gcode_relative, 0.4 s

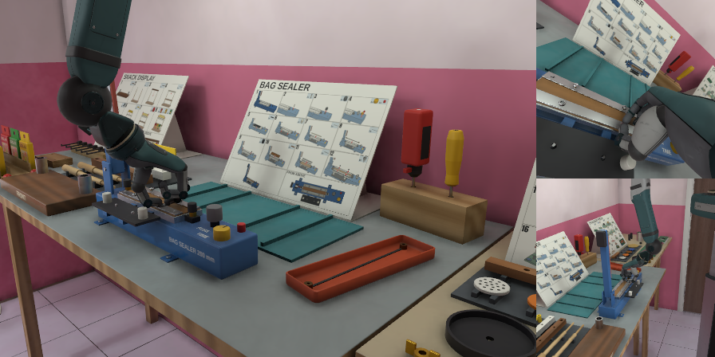R 300 -318 870, 12 3 -99, 42 -91 2, 0, tips 18 36 106, 19 54 108, 7 44 71. Base. Camera -498 -459 1138, 96 -5 -26, -6 -100 -1

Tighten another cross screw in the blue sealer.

G91 G1 X0.0 Y0.0 Z0.0 A0.0 B0.0 C0.0 S2.6
M100 (thumb) -1.3 -9.4 2.8
M100 (index) -2.7 11.8 3.6
